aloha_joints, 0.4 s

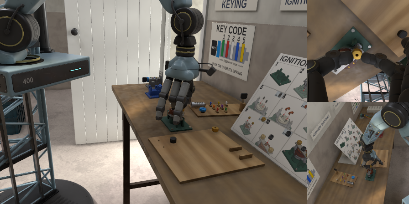R joints -39 32 -23 117 22 35 93, 595 199 79, -1 0 -100, -4 -100 0, 13, tips 0 -21 159, 30 95 176, 0 16 161, -30 95 176. Torso joints 469. Camera 887 -555 376, -44 83 -33, 88 48 3
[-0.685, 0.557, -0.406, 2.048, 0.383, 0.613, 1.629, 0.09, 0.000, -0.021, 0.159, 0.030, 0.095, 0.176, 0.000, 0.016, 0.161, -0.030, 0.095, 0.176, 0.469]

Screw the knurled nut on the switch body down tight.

[-0.781, 0.583, -0.522, 2.050, 0.484, 0.636, 1.994, 0.00, 0.000, -0.005, 0.149, 0.030, 0.095, 0.176, 0.000, -0.006, 0.146, -0.030, 0.096, 0.176, 0.469]
